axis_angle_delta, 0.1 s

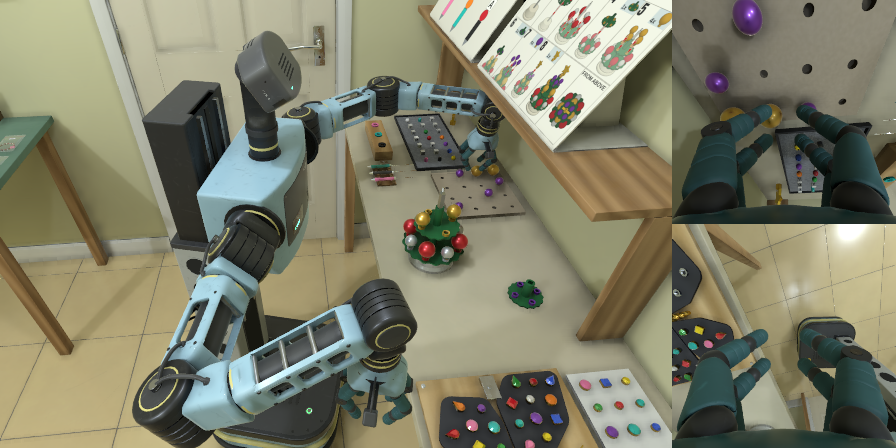R 337 -420 938, 0 0 -100, -100 1 0, 32, tips 19 -24 131, 19 24 131, -19 23 131, -19 -24 131. L 557 441 851, -5 23 -97, -99 -16 1, 24, tips 19 20 131, 19 -20 131, -19 -20 131, -19 20 131. Base. Camera 340 -765 1601, -13 74 -65, 99 17 0

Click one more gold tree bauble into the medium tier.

right position: 0.0 0.0 0.0; rotation: 0.45 0.89 -0.03 0.1; gripper: 3.1; thumb: 0.0 0.1 0.0; index: 0.0 0.0 0.0; middle: 0.0 0.0 0.0; ring: 0.0 0.0 0.0
left position: 1.6 1.7 -0.6; rotation: -0.75 -0.24 0.62 10.0; gripper: 2.4; index: 0.0 0.0 0.0; middle: 0.0 0.0 0.0; ring: 0.0 0.0 0.0
base: 0.0 0.0 0.0
